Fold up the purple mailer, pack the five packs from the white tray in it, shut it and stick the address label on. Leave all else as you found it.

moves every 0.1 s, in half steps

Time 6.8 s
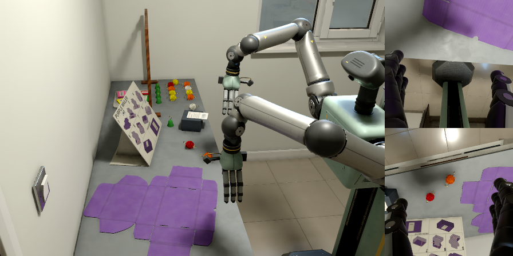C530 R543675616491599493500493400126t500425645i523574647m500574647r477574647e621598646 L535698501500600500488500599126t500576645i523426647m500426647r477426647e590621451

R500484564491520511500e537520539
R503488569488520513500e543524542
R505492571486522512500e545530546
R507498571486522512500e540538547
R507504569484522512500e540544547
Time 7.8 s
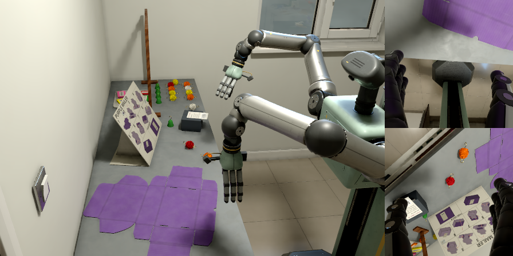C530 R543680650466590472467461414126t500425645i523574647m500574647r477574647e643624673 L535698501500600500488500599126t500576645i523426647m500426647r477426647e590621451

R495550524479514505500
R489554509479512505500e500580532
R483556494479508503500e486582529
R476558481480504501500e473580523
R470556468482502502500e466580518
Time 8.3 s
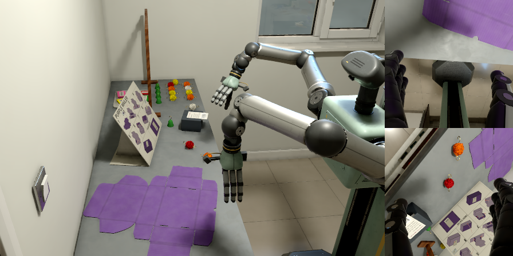C530 R539694651461582459462445426126t500425645i523574647m500574647r477574647e642645681 L535698501500600500488500599126t500576645i523426647m500426647r477426647e590621451

R466552453484498502500e460576513
R463546441488496500500e451568508
R460540433490494501500e440558499
R457534424492490501500e434554494
R458526420494488501500e433544488
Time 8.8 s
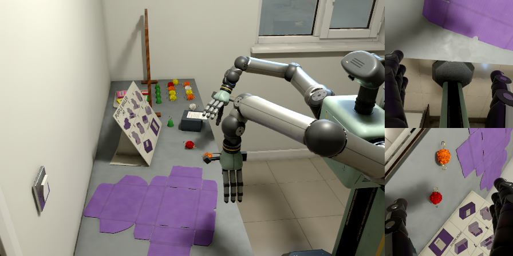C530 R527707634463575446466435432126t500425645i523574647m500574647r477574647e629662682 L535698501500600500488500599126t500576645i523426647m500426647r477426647e590621450

R458520414498488502500e428534483 Le497500506
R460508414502488502500e428520479
R463502411504486502500e425510474
R466500417506486503500e427500475
R469496424507488505500e437494472
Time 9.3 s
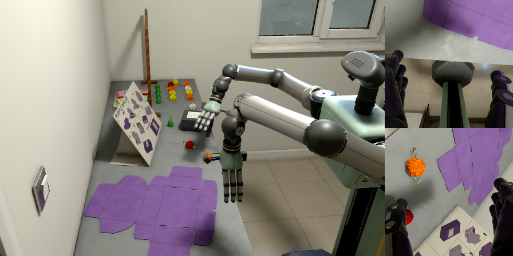C530 R516711611469576443476435428126t500425645i523574647m500574647r477574647e610667676 L535698501500600500488500599126t500576645i523426647m500426647r477426647e590621451

R473490428511488505500e437484472
R476488435511488505500e443476469
R477484443513490506500e446476467
R480484449513490506500e452472468
R483484456513492508500e461470471
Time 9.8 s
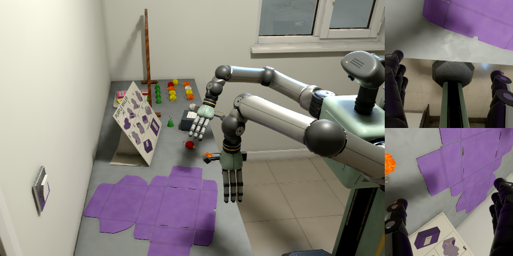C530 R510708596470580448486443419126t500425645i523574647m500574647r477574647e595661668 L535698501500600500488500599126t500576645i523426647m500426647r477426647e590621451

R485482462513494508500e465470471
R488482468513494506500e467474472
R489482474513494506500e471470472
R491484479511496505500e479472477
R492484483511498505500e482474480
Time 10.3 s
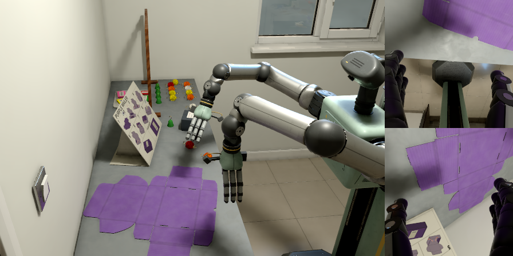C530 R505704588468585457494453412126t500425645i523574647m500574647r477574647e588653661 L535698501500600500488500599126t500576645i523426647m500426647r477426647e590621451

R494486487509498505500e484480482
R495488489505498505500e490484487
R497492492504500502500
R500496496504500502500
hold
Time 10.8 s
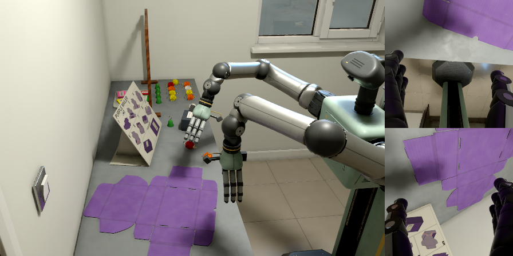C530 R503702586466586462497458409126t500425645i523574647m500574647r477574647e586649659 L535698501500600500488500599126t500576645i523426647m500426647r477426647e590621451

R502496498500500500500
hold
R502498498
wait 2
R504496497
hold
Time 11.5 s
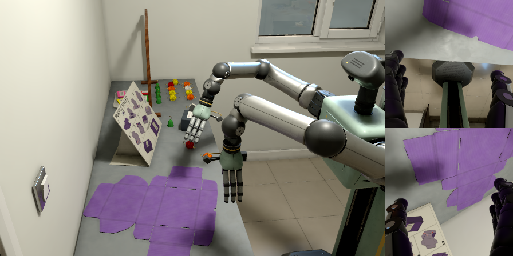C530 R503702586466586462497458409126t500425645i523574647m500574647r477574647e586649659 L535698501500600500488500599126t500576645i523426647m500426647r477426647e590621451

hold
hold
R493502495t500503500i500497500m500497500r500497500 L487504492503480506500t500497500i500503500m500503500r500503500e502496496
R481508494t500506500i500494500m500494500r500494500 L471510486507460511500t500493500i500507500m500507500r500507500e509492491
R475512491t500509500i500491500m500491500r500491500 L464512483508450513500t500490500i500510500m500510500r500510500e511488491
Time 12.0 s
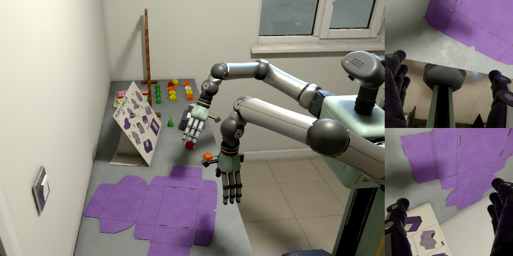C530 R501702585466586462497458409125t500427645i523571647m500571647r477571647e585649657 L532699500496600502474497596126t500573645i523429647m500429647r477429647e591620449

R475514491t500511500i500490500m500490500r500490500 L462514483510446513500t500489500i500510500m500510500r500510500e507496489
R477512493t500510500i500489500m500489500r500489500 L460514483512442514500t500490500i500510500m500510500r500510500
R477512493t500508500i500489500m500489500r500489500 L456516480516436514500t500492500i500511500m500511500r500511500
R475510491t500506499i500489499m500489499r500489499 L448518477521428513500t500494500i500511500m500511500r500511500
R477512491t500506499i500489499m500489499r500489499 L443520475525424513500t500494500i500511500m500511500r500511500
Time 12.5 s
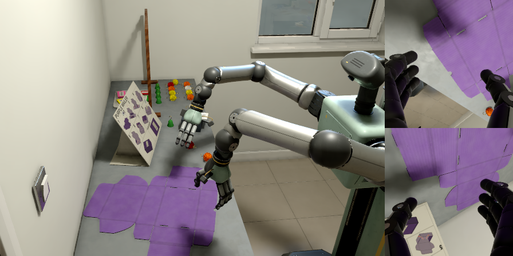C530 R494706583466586462497458409096t500440646i523554647m500554647r477554647e580649653 L519704495482598509427480565096t500560646i523446647m500446647r477446647e591624443

R477512493t500506500i500489500m500489500r500489500 L438522476529416512500t500494500i500511500m500511500r500511500
R477512493t500507499i500489500m500489500r500489500 L435524474533412510500t500493499i500511500m500511500r500511500
R477510493t500509499i500489500m500489500r500489500 L431524473537410509500t500492499i500511500m500511500r500511500
R477510491t500510500i500488500m500488500r500488500 L429526471541408507500t500491500i500512500m500512500r500512500
R477512493t500510500i500488500m500488500r500488500 L429526473546410504500t500490500i500512500m500512500r500512500e488556486
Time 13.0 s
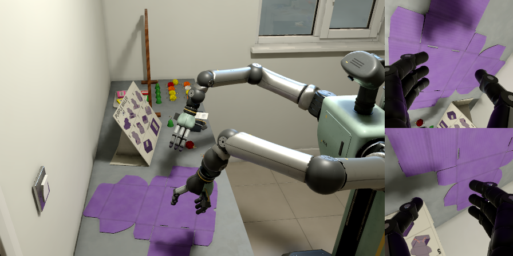C530 R486710581466586462497458409068t500451645i523537646m500537646r477537646e576651647 L497711488462591517410467473068t500549645i523463647m500463647r477463647e589639436

R477512493t500510500i500489500m500489500r500489500 L427526473550410502500t500490500i500511500m500511500r500511500e487554492
R475512493t500510500i500495500m500495500r500495500 L429524475550414500500t500490500i500505500m500505500r500505500
R477512493t500510500i500496500m500496500r500496500 L433524475551418498500t500490500i500504500m500504500r500504500
R482516496t500511500 L435522476549424496500t500489500
R486520496t500501500i500499500m500499500r500499500 L440520478547432494500t500492500i500501500m500501500r500501500
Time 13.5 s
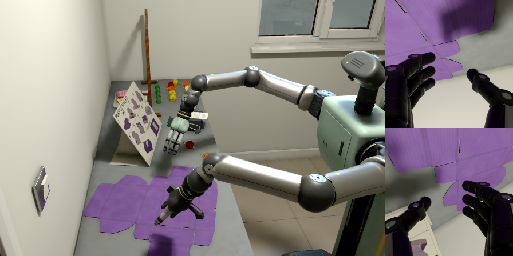C530 R479715580466586462497458409046t500465645i523528646m500528646r477528646e572652642 L478718481449583523457499410046t500536645i523472647m500472647r477472647e585653435

R488522497t500507499i500495499m500495499r500495499 L448518481543438493500t500494499i500505499m500505499r500505499
R491522495t500501500i500499500m500499500r500499500 L452516482539444493500t500499500i500501500m500501500r500501500
R490522497t500505500 L456514484535452492500t500497500
R490522497t500502500 L460512485533456492500t500492498i500503499m500503499r500503499
R488520497t500511498i500495499m500495499r500495499 L463512487529458492500t500484496i500507498m500507498r500507498
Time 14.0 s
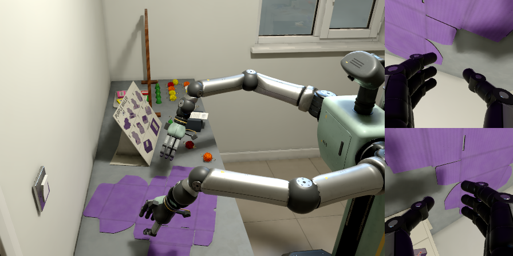C530 R476721579466586462497458409041t500468645i523527646m500527646r477527646e569655639 L465722477444579526501532405039t500531645i523474647m500474647r477474647e580663443

R490520497t500501500i500501500m500501500r500501500 L469510488525464493500t500498500i500499500m500499500r500499500
R494514497t500502500i500499500m500499500r500499500 L483504494517478496500
Ri500503501m500503501r500503501
Rt500499501 Lt500504501
hold
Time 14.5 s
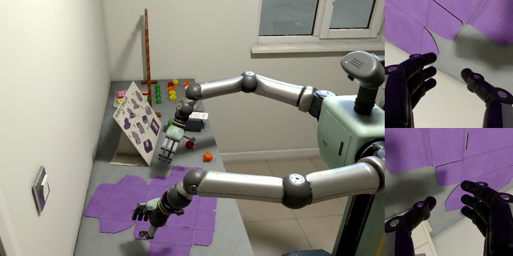C530 R474724578466586462497458409038t500471645i523527647m500527647r477527647e568657637 L460724476443578526519543412037t500528645i523473647m500473647r477473647e577664450

hold
R502498500
L506498499
R502496502 L508496499
hold
L506498501
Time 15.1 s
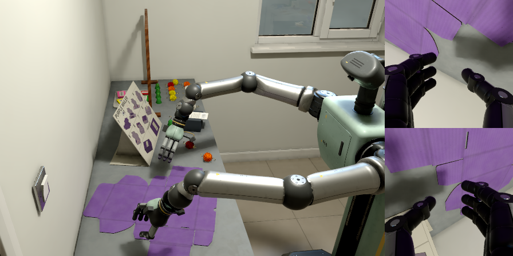C530 R474723579466586462497458409039t500471645i523527647m500527647r477527647e568656637 L461723475443578526518543412038t500529645i523473647m500473647r477473647e577664449

hold
hold
R502528502 L503528506
R501558504 L500554512
R499566506 L500562512
R500552504e495522489 L501550508
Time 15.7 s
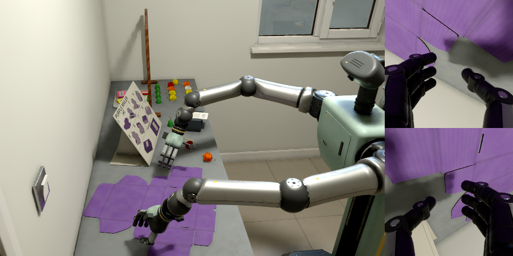C530 R473735580466586462497458409039t500471645i523527647m500527647r477527647e568661637 L460734478443578526518543412038t500529645i523473647m500473647r477473647e577669452

R504542500 L504542502
R506532499 L506532501
R504518499 L506518499
R502504500
hold
hold
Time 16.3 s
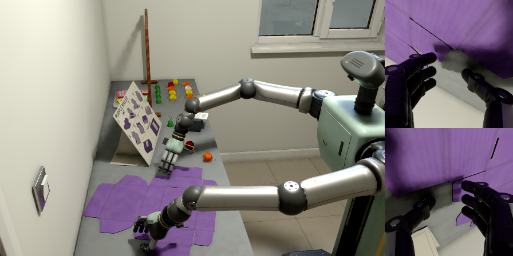C530 R473741580466586462497458409039t500471645i523527647m500527647r477527647e567664637 L460740478443578526518543412038t500529645i523473647m500473647r477473647e576673453

hold
hold
hold
L506496499
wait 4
R502500498 L504500500
L504502500
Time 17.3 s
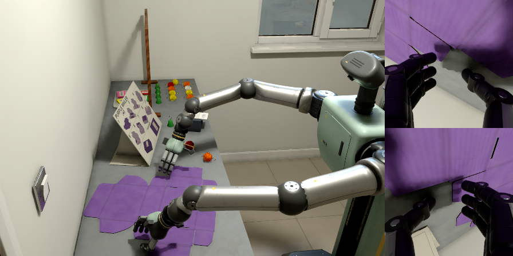C530 R473741580466586462497458409039t500471645i523527647m500527647r477527647e567665637 L460740478443578526518543412038t500529645i523473647m500473647r477473647e576673453

R502502498 L504502500
L504500502
L504500502
L504500500
hold
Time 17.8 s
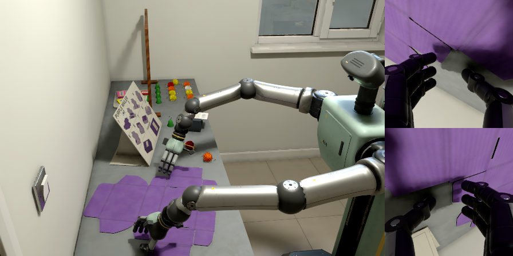C530 R473741580466586462497458409038t500471645i523527647m500527647r477527647e567665636 L459741478443578526518543412038t500529645i523473647m500473647r477473647e576674455

hold
R509502495 L512502498
R517502494 L523504497
R525502495t500499500 L531504494500498500500
R527500497500498498500 L537502495
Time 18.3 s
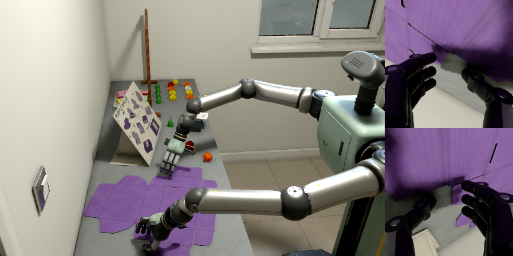C530 R476741579465586462497458409037t500472645i523527647m500527647r477527647e568665639 L463741477442578525519543412037t500528645i523473647m500473647r477473647e579675447

R527500497500496498500 L541502497500496500500
R527500497500496500500t500498500 L543500497
R528500500500496500500 L547500496500496500500
R532500498500496500500 L553500497500494500500t500502501
R537498497500494500500 L559500495502494500500t500503501
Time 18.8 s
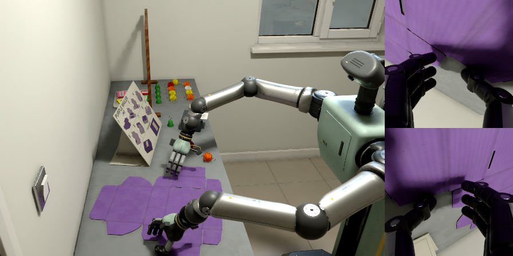C530 R483741579467586461500459409038t500472644i523527647m500527647r477527647e571665644 L474741476441578522522542412037t500528645i523473647m500473647r477473647e587678432

R541498495500492500500 L565500494502494498500
R545498496500492500500t500498501 L573502493500494498500
R547498494500492500500 L577502496500494500500
R549498494498492500500 L581502496500492500500e542504455
R551498494498492500500t500498500 L583502494502490498500t500503500e541500459
